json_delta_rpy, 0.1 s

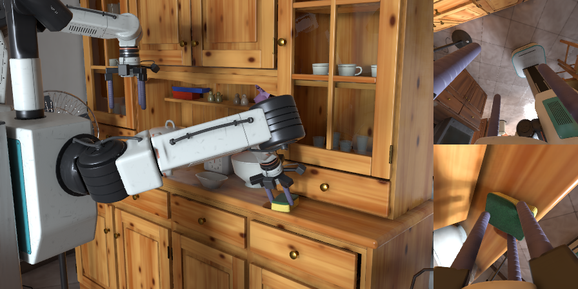R 774 -263 35, 53 -1 -85, -31 -93 -19, 58. L 540 182 339, 0 0 -100, -17 -99 0, 116. Camera -558 -1005 536, 78 59 -21, 60 -80 -2

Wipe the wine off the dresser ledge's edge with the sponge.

{"right": {"position": {"x": -1.2, "y": 9.8, "z": 0.9}, "grip": 0.49}}
